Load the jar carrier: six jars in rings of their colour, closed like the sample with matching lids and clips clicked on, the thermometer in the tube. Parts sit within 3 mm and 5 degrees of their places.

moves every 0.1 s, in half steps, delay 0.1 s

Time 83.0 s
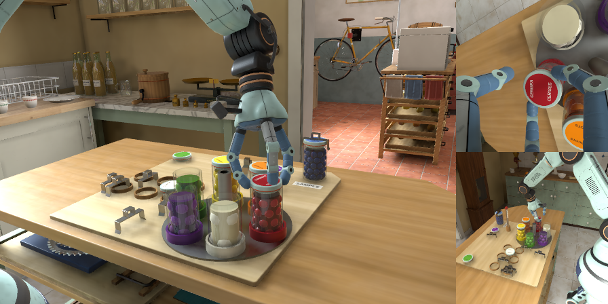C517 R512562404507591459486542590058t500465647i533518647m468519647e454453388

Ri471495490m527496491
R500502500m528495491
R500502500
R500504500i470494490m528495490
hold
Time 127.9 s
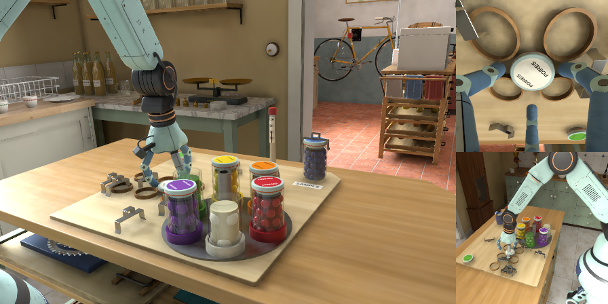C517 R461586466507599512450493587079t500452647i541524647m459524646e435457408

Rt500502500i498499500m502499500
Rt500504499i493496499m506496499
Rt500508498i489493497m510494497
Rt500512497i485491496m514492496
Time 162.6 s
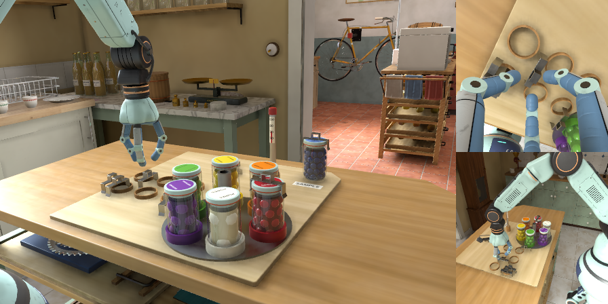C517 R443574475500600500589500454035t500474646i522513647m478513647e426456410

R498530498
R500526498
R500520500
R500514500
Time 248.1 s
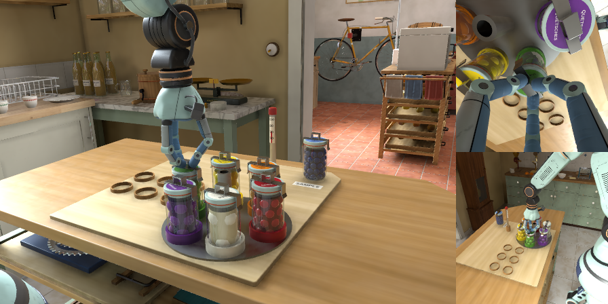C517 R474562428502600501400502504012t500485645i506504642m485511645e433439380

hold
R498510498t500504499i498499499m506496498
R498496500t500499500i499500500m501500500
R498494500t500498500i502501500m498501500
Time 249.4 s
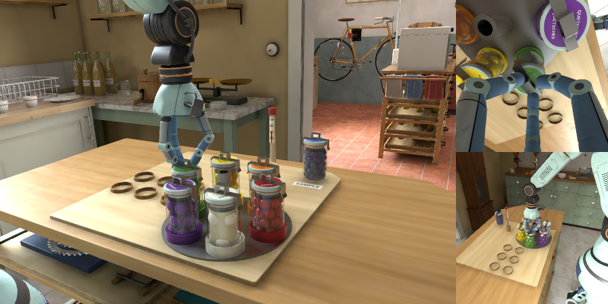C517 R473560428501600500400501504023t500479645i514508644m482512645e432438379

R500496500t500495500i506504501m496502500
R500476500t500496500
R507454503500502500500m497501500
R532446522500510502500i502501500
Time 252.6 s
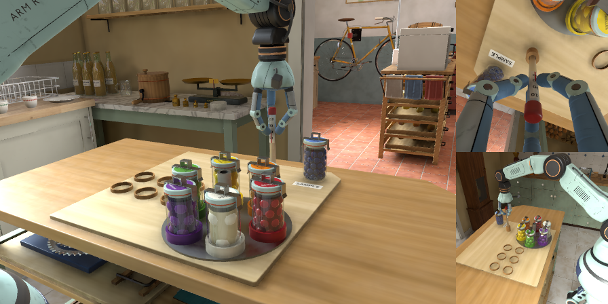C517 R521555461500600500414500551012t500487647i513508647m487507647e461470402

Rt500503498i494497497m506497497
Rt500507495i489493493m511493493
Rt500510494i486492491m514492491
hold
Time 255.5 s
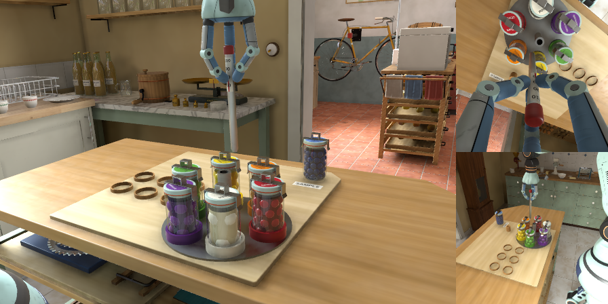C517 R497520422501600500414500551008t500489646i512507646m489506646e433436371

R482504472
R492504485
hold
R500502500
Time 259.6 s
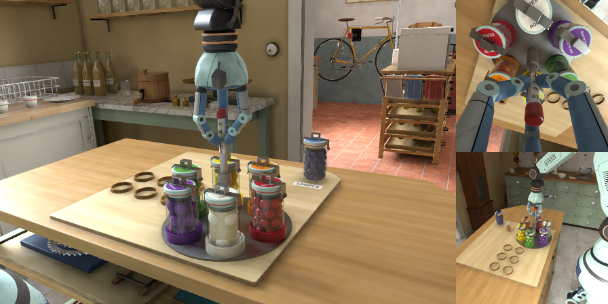C517 R494548417499600502414498551008t500489646i512507646m489506646e436437372

R500528498
R500522498
R500514498
R500508498
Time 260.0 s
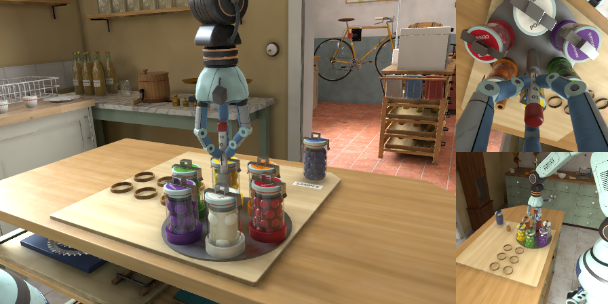C517 R494553417499600502414498551008t500489646i511507646m489507646e438439374

hold
R499502496
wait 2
R500500498t500505497i490494494m510495494
R500498498t500502499i496498498m504498498
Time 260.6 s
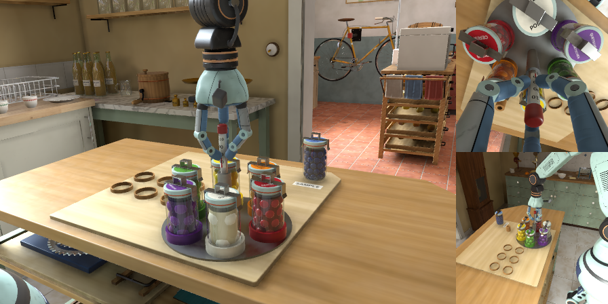C517 R494554417499600502414498551009t500489646i511507646m489507646e439439375

Rt500499500i501501500m499501500
Rt500497500i503502500m498502500
R500498498t500495500i504502500m496503500
Rt500489500i509505500m492505499
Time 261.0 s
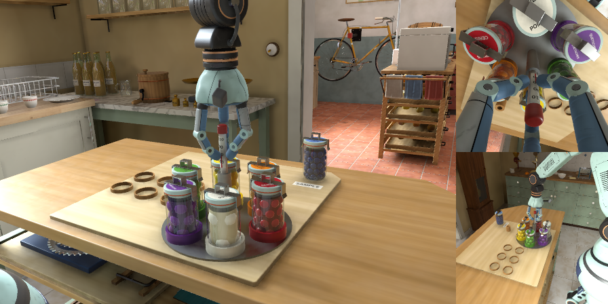C517 R494554417499600502414498551013t500487646i513509646m486508647e439439375

R500498500t500490501i507503501m492505500
R500498500m495503500
hold
Ri501500500
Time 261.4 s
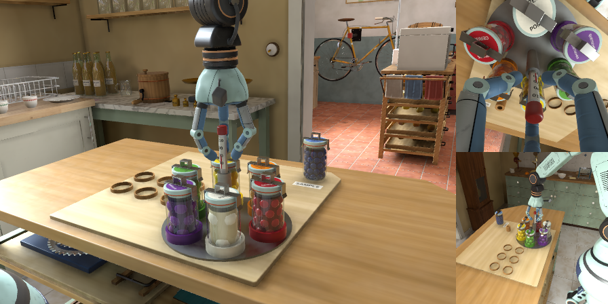C517 R494553417499600502414498551031t500476647i520512647m479512646e439439374

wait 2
R500478500t500488500i510506500m490506500
R500452500t500476500i521512500m480512500
R500430500t500468500i528516500m472516500
R500416500
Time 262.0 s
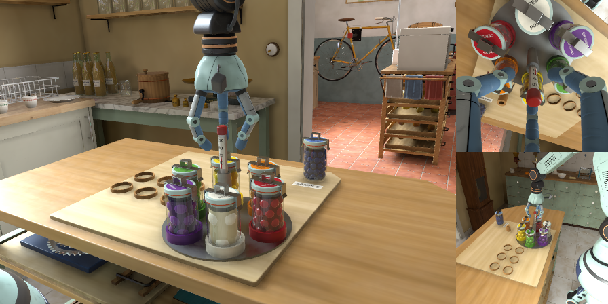C517 R493546417499600502414498551060t500461647i532519647m468519647e436437373

R493406495
R486406490
R480412485
R477428483i501501500
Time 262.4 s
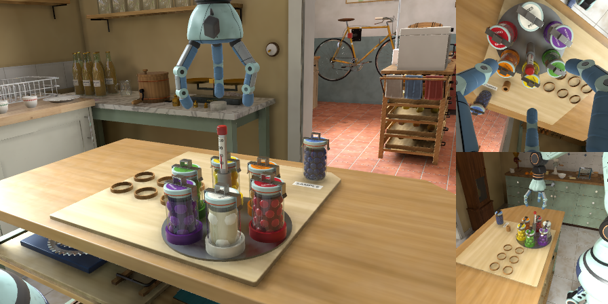C517 R491526416499600502414498551098t500443647i549528647m451529646e428433366

R481456485
R488480490
R493494495
hold
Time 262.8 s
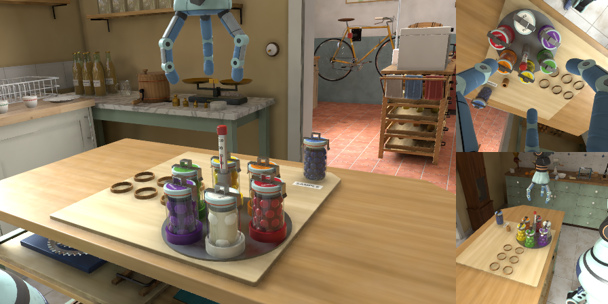C517 R488517413499600502414498551099t500442647i550529647m450529646e422431361

hold
hold
hold
hold
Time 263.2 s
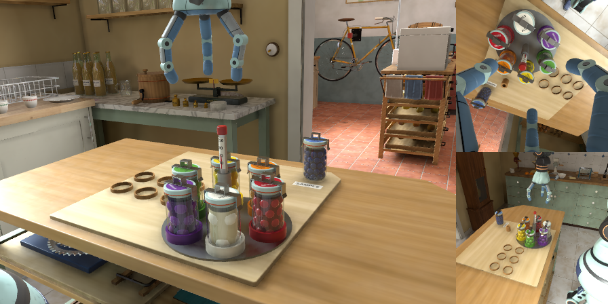C517 R488517413499600502414498551099t500442647i550529647m450529646e422431361

hold
hold
hold
hold
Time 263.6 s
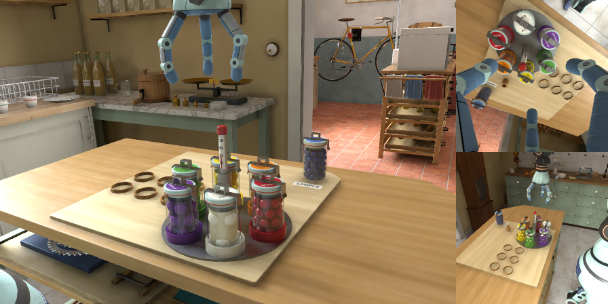C517 R488517413499600502414498551099t500442647i550529647m450529646e422431361

done
